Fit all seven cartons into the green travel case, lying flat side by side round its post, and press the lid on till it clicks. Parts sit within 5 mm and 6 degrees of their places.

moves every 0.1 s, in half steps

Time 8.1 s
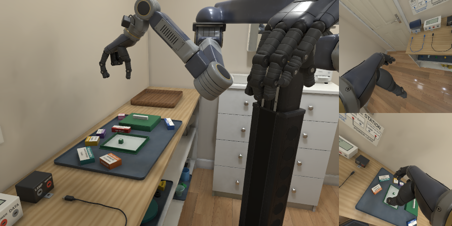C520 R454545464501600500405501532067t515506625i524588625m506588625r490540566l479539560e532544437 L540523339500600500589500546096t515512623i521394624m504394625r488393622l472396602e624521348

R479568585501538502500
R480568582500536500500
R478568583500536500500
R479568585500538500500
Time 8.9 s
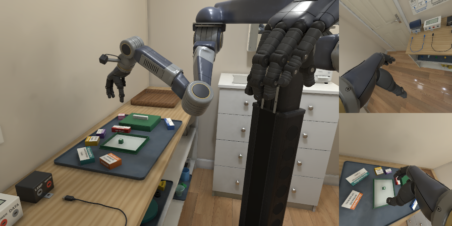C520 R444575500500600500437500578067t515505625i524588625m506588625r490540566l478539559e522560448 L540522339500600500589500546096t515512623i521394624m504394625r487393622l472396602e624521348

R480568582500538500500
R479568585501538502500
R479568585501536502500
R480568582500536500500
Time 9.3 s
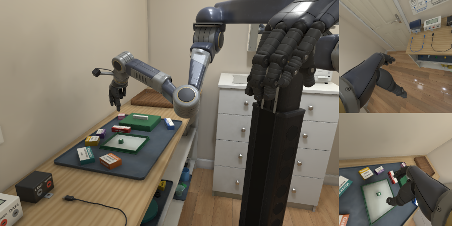C520 R440590518500600500461500592067t515505625i524588625m506588625r490540566l478539559e513565455 L540523339500600500589500546096t515512623i521394624m504394625r487393622l472396602e624521348

R480568582500538500500e448504533
R479568585500538500500e445500536
R478568583501538502500e444500543
R480570582501536502500e444502549
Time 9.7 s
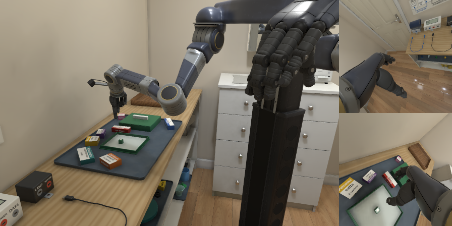C520 R435605536500600500489501599067t515505625i524588625m506588625r490540566l478539559e501565463 L540523339500600500589500546096t515512623i521394624m504394625r487393622l472396602e624521348

R483568573500536500500
R486562559502538499500
R491550538503532501500
R496534519501520502500
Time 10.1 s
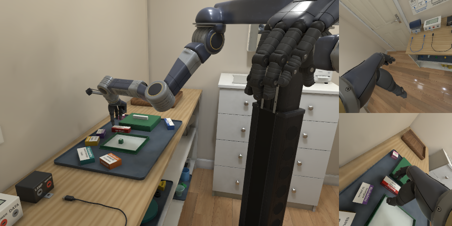C520 R432619548501600500516500599067t515505625i524588625m506588625r490540566l478539559e491565474 L540522339500600500589500546096t515512623i521394624m504394625r487393622l472396602e624521348

R500518506501510502500
hold
R503500501
hold
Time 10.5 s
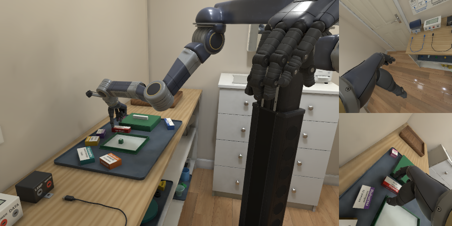C520 R432621549500600501520500598067t515505625i524588625m506588625r490540566l478539559e490566476 L540523339500600500589500546096t515512623i521394624m504394625r488393622l472396602e624521348

R501500502
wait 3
R501500504
hold
hold
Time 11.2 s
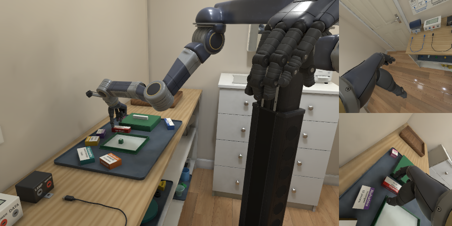C520 R432621549500600500520500598067t515505625i524588625m506588625r490540566l478539559e490566476 L540523339500600500589500546096t515512623i521394624m504394625r488393622l472396602e624521348

hold
R504502505t500507500i500492500m500495500
R506504511500502500500t500510500i500490500
R509506514i500495500m500495500
R510508515497502499500t500503500i500496500m500495500
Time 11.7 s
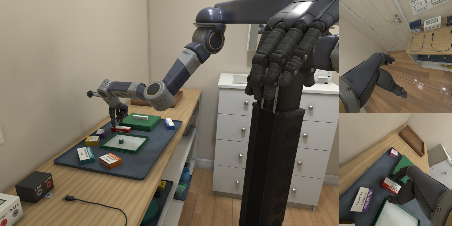C520 R432622551500600501521500598053t515514625i524580625m506583625r490540566l478539559e490566477 L540523339500600500589500546096t515512623i521394624m504394625r488393622l472396602e624521348

R511508517497504499500t500502500i500498500m500495500
R508506516t500507499i499495499m500496499r500500499
R507506512t500501500i500499500m500498500
R505510507
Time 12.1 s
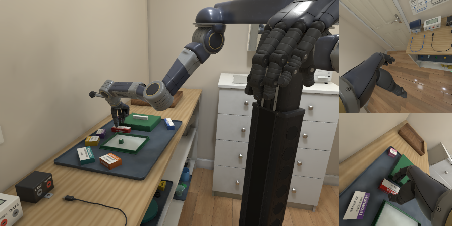C520 R434624554500600499523500597044t515518624i523576625m506578625r490540566l478539559e490566478 L540522339500600500589500546096t515512623i521394624m504394625r488393622l472396602e624521348

R503526503
R503538501t500499500r500500501
R501528502
R503518503
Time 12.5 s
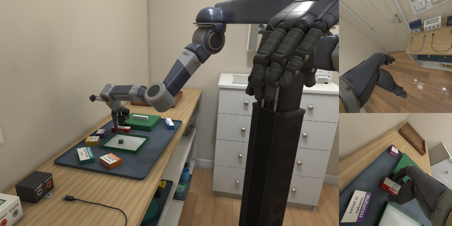C520 R434628554500600501522499597045t515516625i524577625m506575624r490540566l478539559e490568480 L541523338500600500589500546096t515512623i521394624m504394625r487393622l472396602e624521348

Rm500503501
Rm500504501
R503514503t500496500i500504500m500508502e496494500
R503506503t500493500i500507500m500513502
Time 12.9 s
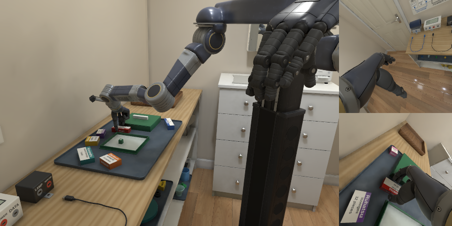C520 R434628554501600502522498597046t515515625i524578626m506575624r490540566l478539559e490568480 L541523338500600500589500546096t515512623i521394624m504394625r488393622l472396602e624521348

R504496505494502502500m500515502
R505488509494502502500m500515501
R502480506494500502500m500508500
R503484503m500504500
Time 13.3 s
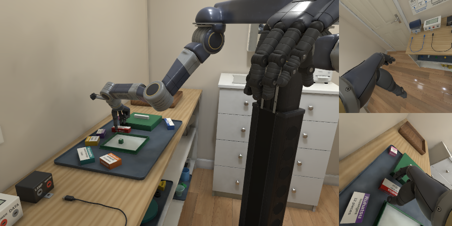C520 R435626554500600499523501597063t515509625i524584625m506590626r490540566l478539559e490566479 L540522339500600500589500546096t515512623i521394624m504394625r487393622l472396602e624521348

Rm500499500
Rm500494500
Rm500494499
Rt500503500i500496500m500497499
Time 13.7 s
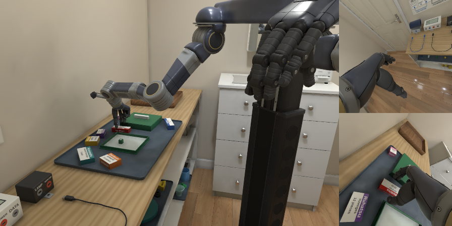C520 R435625554500600498523502597062t515509625i524584625m506587626r490540566l478539559e490566479 L540523339500600500589500546096t515512623i521394624m504394625r487393622l472396602e624521348

R498504501t500504500i500495500m500495500
R498510501t500504500i500495500m500495500
R500512500t500504500i500495500m500495500
R500512500t500504500i500495500m500495500
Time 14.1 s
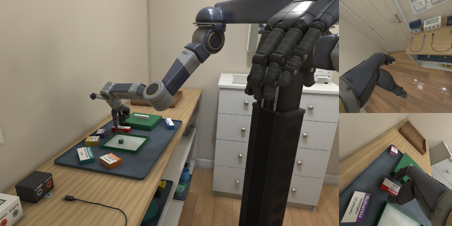C520 R434627554500600498523502597052t515513625i524578626m506581625r490540566l478539559e490567479 L540522339500600500589500546096t515512623i521394624m504394625r487393622l472396602e624521348

R500516500502500499500t500504500i500495500m500495500
R501518502t500504500i500494500m500495500
R501512502t500504500i500495500m500495500
R501506502t500504500i500494500m500495500
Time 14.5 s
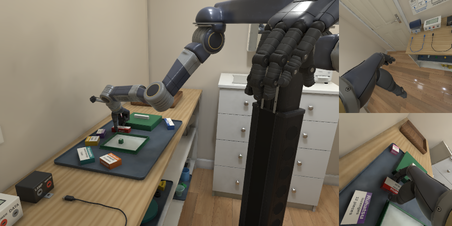C520 R434630554500600499523501597040t515518625i524572626m506575625r490540566l478539559e490568480 L540522339500600500589500546096t515512623i521394624m504394625r487393622l472396602e624521348

R501504502t500505500i500494500m500495500
Rt500505500i500494500m500495500
Rt500500499i500499500m500495500
R503500501m500495500
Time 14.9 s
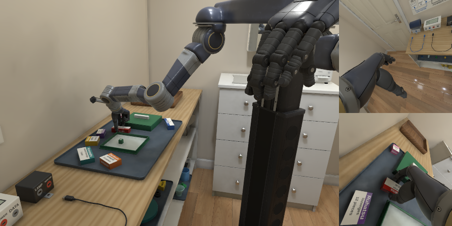C520 R434630554500600499523501597034t515520625i524568626m506569626r490540566l478539559e490568481 L540522339500600500589500546096t515512623i521394624m504394625r487393622l472396602e624521348

Rt500505499i499496499m500499499r500500499
Rt500512499i499494499m500499499r500500498l501500499
Rt501516498i499492498m500497498r500500497l501500497
R501496502t501514498r500500497
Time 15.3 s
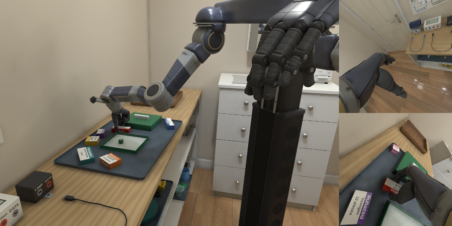C520 R434631554500600499523501597032t515521624i524568626m506569625r490540565l479539558e490568480 L540523339500600500589500546096t515512623i521394624m504394625r487393622l472396602e624521348

R502486499m500495499r500500497l501500497
R504474494r500500497
R508458476500502500500r500500497l500501498
R517446455r500500497l500500498e515488456
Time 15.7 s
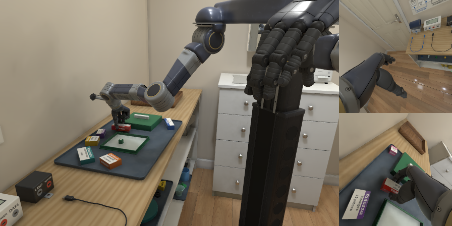C520 R435625552500600499524501597032t515521625i524567626m507569625r490540561l479539555e491567477 L540522339500600500589500546096t515512623i521394624m504394625r488393622l472396602e624521348

R524454429500504500500e532492443
R530474411t502512498r500501497l500501498e546500442
R532490404500504500500e555504447
R531496402500504500500e558504455
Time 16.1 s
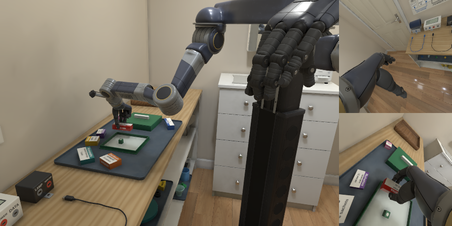C520 R440618533499600500526501597032t515521625i524567626m507569625r490541558l479540552e501567465 L540523339500600500589500546096t515512623i521394624m504394625r487393622l472396602e624521348

R533502402499504498500r500501499l500501499e557502459
R534506404499504498500e554498462
R532514409499504498500
R526518417499504498500r499501499
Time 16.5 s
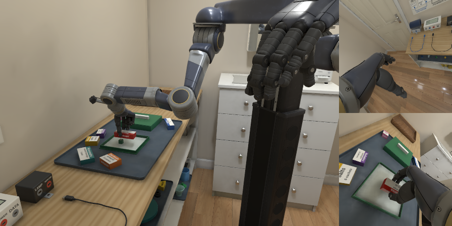C520 R447620512500600500529500596032t515521625i524567626m507568625r490542557l478541551e513567457 L540523339500600500589500546096t515512623i521394624m504394625r487393622l472396602e624521348

R520518441
R512514465498502501500
R505508485498502501500
hold
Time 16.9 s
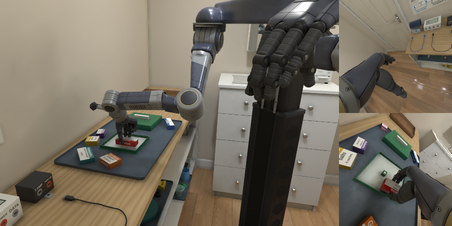C520 R450623503500600500531500595032t515521625i524567626m507568625r490542556l478542551e518567455 L540523339500600500589500546096t515512623i521394624m504394625r488393622l472396602e624521348

hold
hold
R501510504500504500500
R502520506500506500500
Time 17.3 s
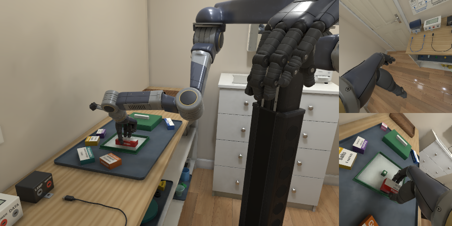C520 R450623503500600500532500595032t515521625i524567626m507568625r490542556l478542551e517567455 L540523339500600500589500546096t515512623i521394624m504394625r487393622l472396602e624521348

R502522506
R501518504500502500500
R502516499
R505514496
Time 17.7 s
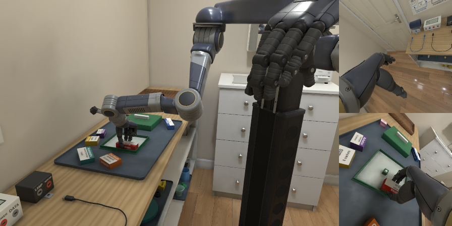C520 R450628503500600500534500594032t515521625i524567626m507568625r490542556l478542551e517568456 L540523339500600500589500546096t515512623i521394624m504394625r488393622l472396602e624521348

hold
hold
hold
R501500502t501506499i500496499m500498499
R501502502t499500500i500500501m500500501
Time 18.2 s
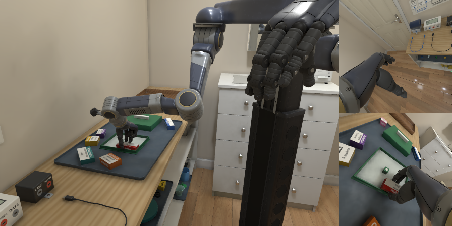C520 R451629502500600500534500594033t515521625i524568626m507569625r490542556l478542551e517569456 L540523339500600500589500546096t515512623i521394624m504394625r488393622l472396602e624521348

R501500502t500498500i500502500m500502500
R501496504t500497500i500502500m500503500
R503488503500502500500t500497500i500503499m500504499e495490493
R505478509500504500500t500493500i500510500m500508500r500499502l500499502
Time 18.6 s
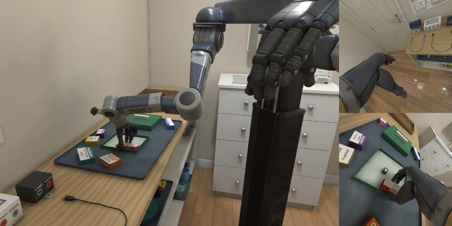C520 R451627502500600500535500594040t515517625i524571626m507573625r490542556l478541551e517568456 L540522339500600500589500546096t515512623i521394624m504394625r488393622l472396602e624521348

R516460526498514501500t500490500i499515500m500513500r500499504l500499504
R530448544498524501500t500493500i499512500l500499503
R546460566499530498500r500499506l501498503
R557482583499532498500l501498503e486504508
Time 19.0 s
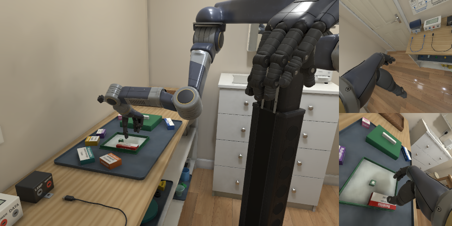C520 R459619513500600500551500586061t515509625i523585626m507585625r490540562l478539556e516566455 L541523339500600500589500546096t515512623i521394624m504394625r487393622l472396602e624521348

R563496592500534500500r500499505l501499503e483508513
R563498594500532500500r500500502e480510520
R563500594502532499500i500499500r500500502l500500502e474512527
R563500594502532499500e467512532
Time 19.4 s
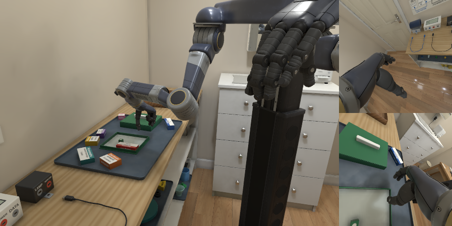C520 R472618533500600500571500571061t515509625i523584626m507585625r490540566l478539559e512568459 L540523339500600500589500546096t515512623i521394624m504394625r488393622l472396602e624521348

R563500594500532500500e462510536
R563500594500532500500
R565500593500534500500
R563500594500532500500
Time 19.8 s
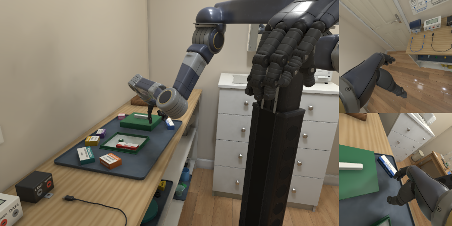C520 R486618553500600499586501551061t515509625i523584626m507585625r490540566l478538559e502571469 L540523339500600500589500546096t515512623i521394624m504394625r487393622l472396602e624521348

R563502592500532500500
R561506588500532500500
R549512573502532499500e455496568
R538518554502530499500
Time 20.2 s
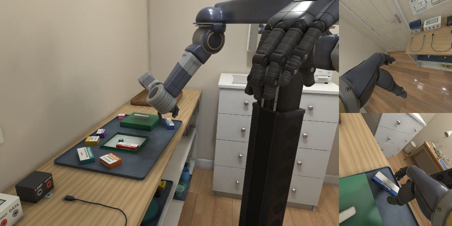C520 R498620570500600499596500529060t515509625i523584626m507585625r490540566l478539559e492571484 L540522339500600500589500546096t515512623i521394624m504394625r487393622l472396602e624521348

R521516533502522499500
R509512514500514500500
R503506503
hold
